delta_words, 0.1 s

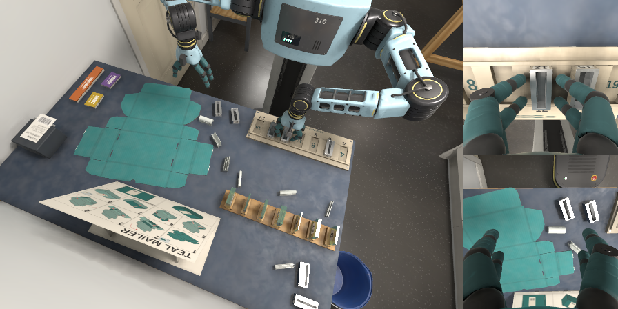R -133 629 628, 0 100 0, 94 0 -35, 112, tips 19 -66 131, 19 66 131, -19 66 131, -19 -66 131. L 242 790 480, 1 100 0, -93 1 36, 40, tips 19 28 131, 19 -28 131, -19 -29 131, -19 28 130. Base. Camera 830, 2 90 43, 100 -2 0

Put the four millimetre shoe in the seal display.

R right 0 tipaway 0i500500500m500500500r500500500 L right 3 up 23 near 10 cw 2 open 4t500502500i500498500m500498500r500502501 B500500500
